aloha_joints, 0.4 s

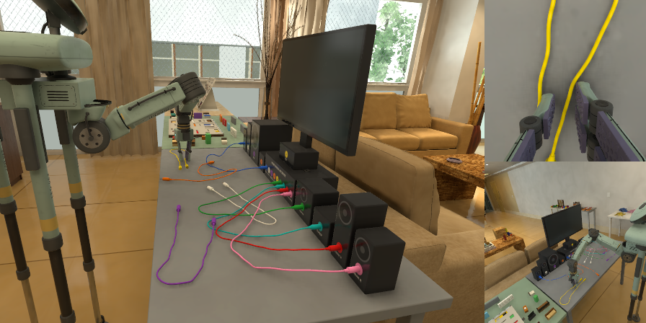R joints -6 116 -110 101 114 -68 171, 538 406 23, 0 0 -100, 96 27 0, 22. Torso joints 586. Base. Camera 481 -1053 487, 23 92 -32, 97 -23 4
[-0.101, 2.027, -1.914, 1.761, 1.989, -1.183, 2.991, 0.18, 0.586, 0.000, 0.000, 0.000]

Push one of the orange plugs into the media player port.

[-0.053, 1.972, -1.787, 1.752, 1.941, -1.306, 2.916, 0.18, 0.587, 0.000, 0.000, 0.000]
